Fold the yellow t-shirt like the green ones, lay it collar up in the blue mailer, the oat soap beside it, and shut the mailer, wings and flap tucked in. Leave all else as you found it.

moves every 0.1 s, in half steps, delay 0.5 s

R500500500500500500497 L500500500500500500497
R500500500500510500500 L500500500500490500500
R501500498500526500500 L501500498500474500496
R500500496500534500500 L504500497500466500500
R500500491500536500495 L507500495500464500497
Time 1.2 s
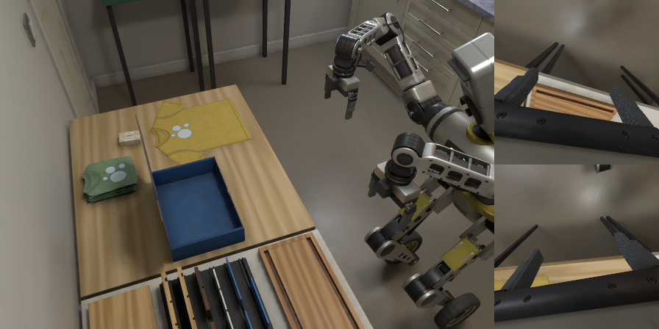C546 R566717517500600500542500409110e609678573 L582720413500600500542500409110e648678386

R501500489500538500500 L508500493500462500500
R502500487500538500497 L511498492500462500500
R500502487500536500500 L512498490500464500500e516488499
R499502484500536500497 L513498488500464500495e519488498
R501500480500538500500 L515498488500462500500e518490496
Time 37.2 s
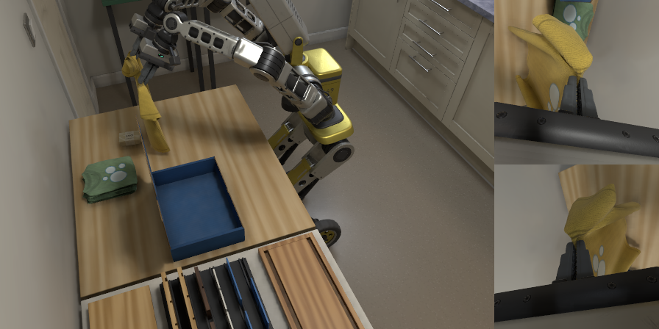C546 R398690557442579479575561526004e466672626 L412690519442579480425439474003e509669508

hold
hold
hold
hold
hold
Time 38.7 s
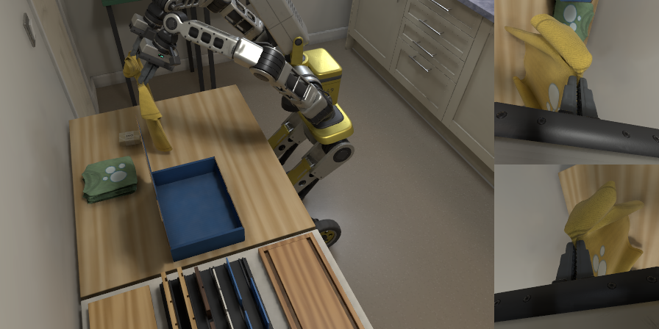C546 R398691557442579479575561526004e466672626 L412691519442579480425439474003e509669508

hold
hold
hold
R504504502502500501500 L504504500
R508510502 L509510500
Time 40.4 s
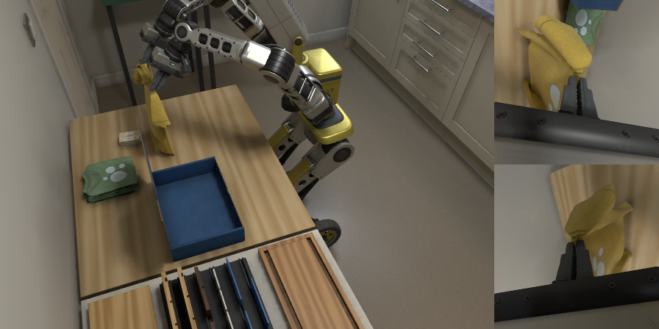C546 R408701560443580480574560529004e468670636 L421701521443580480424440476003e517666501

R536528514502498496500 L536530514500504496500
R536528514504496496500 L536530514500504496500
R537530512504496496500 L537530512499502493500
R537532512503498495500 L537530512499502493500e506508483
R537532515503498495500 L538532513501502494500e505510480
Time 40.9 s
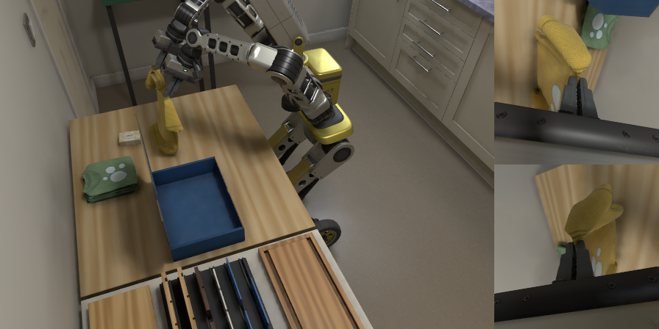C546 R417709563447583481576556532004e469669642 L431709525447583482420444477003e522665497

R540534514505498494500 L539536511501502494500
R542534515505496494500 L540534514499504493500
R540534514503496495500 L542534515499504493500
R538534513503498495500 L540532514501502494500
R536532514505498494500 L537530512501502494500
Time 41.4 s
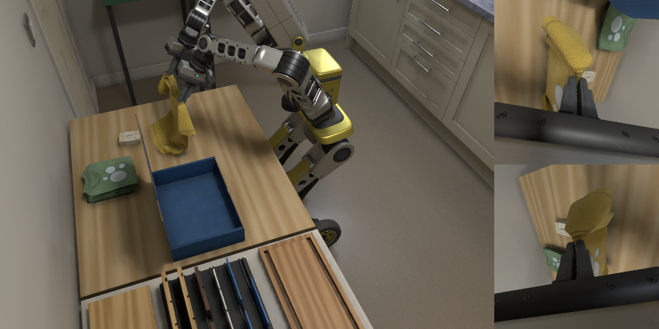C546 R427718567451585482577552536004e470669647 L441718528451585483417448479003e525666493

R532526512505496494500 L530528511501504494500
R527522509503496495500 L527524509499504493500
R519516507503498495500e504496502 L520516505499502493500
R512510506504498496500 L512510504501502494500
R506506501504498497500 L506506501
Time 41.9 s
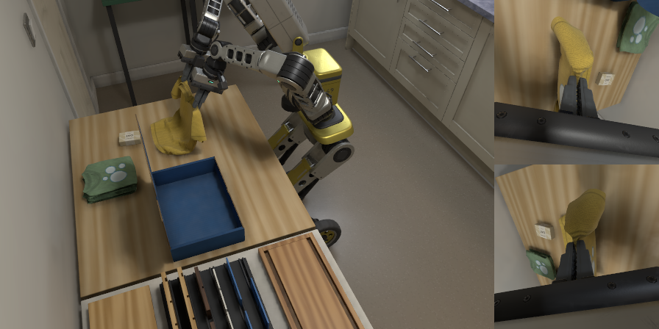C546 R437726570455588484579547539004e471669650 L451726532455588484414453481003e528666491

hold
R500500500
hold
hold
hold
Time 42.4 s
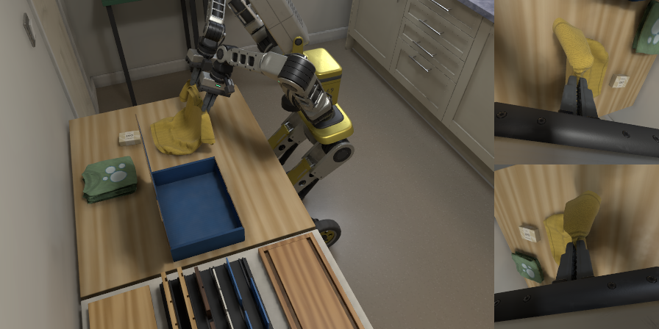C546 R443731572460590486580542543004e471669651 L456731534459590486411457483003e528667491

hold
hold
hold
R494494499501492503500 L496494498496510500500
R488488496504482506500 L490488497492518503500
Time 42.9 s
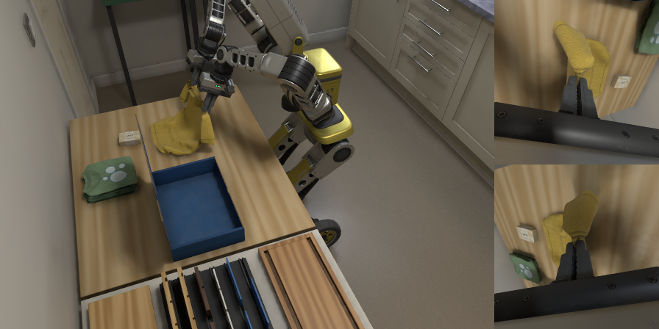C546 R443731572460591486580542543004e471669651 L457731534460590486411458483003e528667490

R483480494505478507500 L482480495492520503500
R475472492504480509500 L475472492494520504500
R469466491503480508500 L468466488493520505500
R465462489503480508500 L464462486491520504500
R462458487504480509500 L462458487491520504500
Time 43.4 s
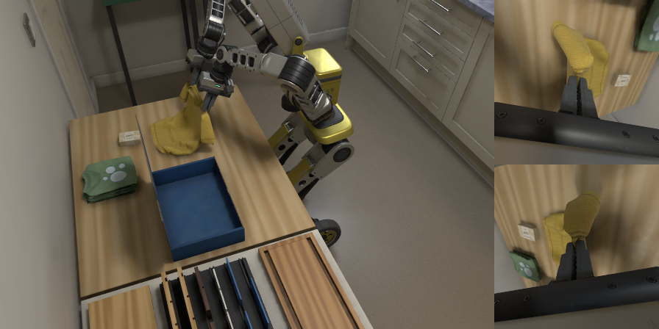C546 R442730572459590484576543548004e471669652 L456730533458590486410457490003e528667490

R459456484504480509500 L459454488493520505500
R459454484504480509500 L458454485493520505500
R460456486504480509500 L460458486491520504500
R462460487503480508500 L462460487491520504500
R463464488503480508500 L463464488491520504500
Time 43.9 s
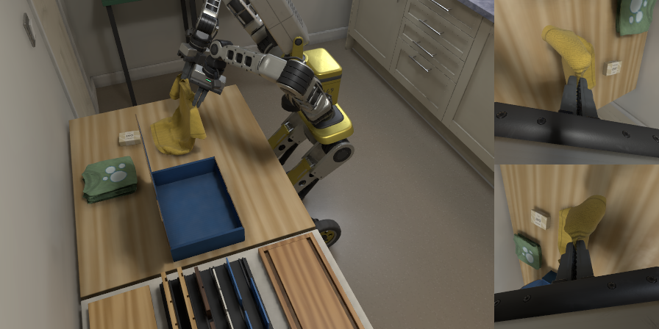C546 R433720569456587479562547563003e469671652 L447720531453587489412454510003e526669488

R466466487506478510500 L465468489489522504500
R466470487508478511500 L465468489487524504500
R466470487509476513500 L463468488487524504500
R463468488509476513500 L463468488487522504500
R462468487508478511500 L463468488486522506500
